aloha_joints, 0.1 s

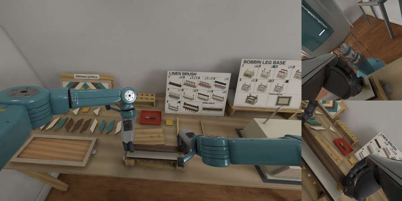R joints 69 44 -96 132 23 -79 84, 387 -120 919, 0 0 -100, 98 19 0, 20, tips 13 29 124, 22 63 125, 4 65 125. L joints 85 23 -102 80 118 -86 -115, 390 114 920, 0 0 -100, 97 22 0, 20, tips 18 -29 124, 21 -65 125, 4 -63 124. Torso joints 361. Base. Camera 134 5 1424, 74 4 -67, 5 -100 0
[1.475, 0.407, -1.783, 1.395, 2.056, -1.509, -2.008, 0.21, 0.018, -0.029, 0.124, 0.021, -0.065, 0.125, 0.004, -0.063, 0.124, 1.205, 0.775, -1.684, 2.295, 0.399, -1.372, 1.474, 0.21, 0.013, 0.029, 0.124, 0.022, 0.063, 0.125, 0.004, 0.065, 0.125, 0.361, 0.000, 0.000, 0.000]

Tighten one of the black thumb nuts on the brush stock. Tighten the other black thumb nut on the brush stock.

[1.498, 0.295, -1.824, 1.347, 1.987, -1.655, -2.258, 0.04, 0.017, -0.046, 0.119, 0.020, -0.052, 0.121, 0.004, -0.059, 0.123, 1.142, 0.636, -1.621, 2.259, 0.394, -1.710, 1.767, 0.05, 0.017, 0.038, 0.121, 0.021, 0.057, 0.123, 0.004, 0.061, 0.123, 0.361, 0.000, 0.000, 0.000]
